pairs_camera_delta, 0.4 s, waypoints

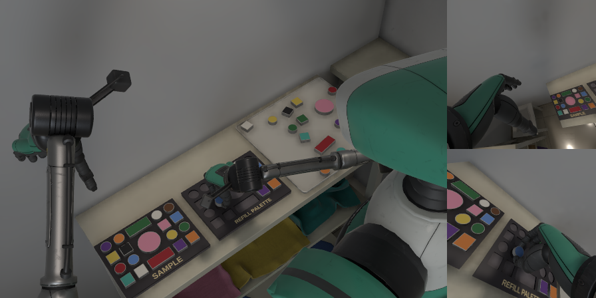R -9 124 1277, 6 63 77, -60 -59 54, 12, tips 16 28 124, 15 65 125, 7 45 63, -10 43 55, -22 42 51. L -249 26 820, 7 64 77, 74 48 -47, 96, tips 15 12 123, 21 -106 124, 4 -106 125, -13 -107 122, -28 -104 102. Base. Camera 1096, -7 -64 -77

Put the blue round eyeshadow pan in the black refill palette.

R: position x=+0 y=+6 z=+6 grip=-12 thumb thumb_x=+1 thumb_y=+11 thumb_z=-3 index index_x=+2 index_y=-11 index_z=-3 middle middle_x=+0 middle_y=+0 middle_z=+0 ring ring_x=+0 ring_y=+0 ring_z=+0 little little_x=+0 little_y=+0 little_z=+0 | L: position x=+0 y=+0 z=+0 | base forward=+0 left=+0 turn_left=+0.0
